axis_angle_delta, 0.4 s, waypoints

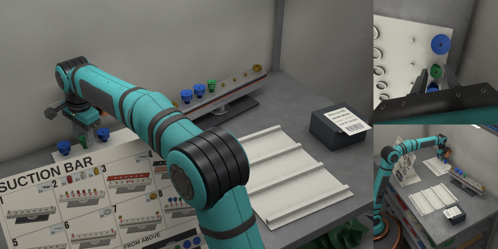R 900 -47 40, 10 2 -99, 98 15 10, 40. Base. Camera -123 393 849, 63 -51 -59, -65 -76 -4

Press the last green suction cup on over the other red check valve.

position: 0.0 0.0 -0.5; rotation: -0.99 0.13 0.01 0.3
base: 0.0 0.0 0.0
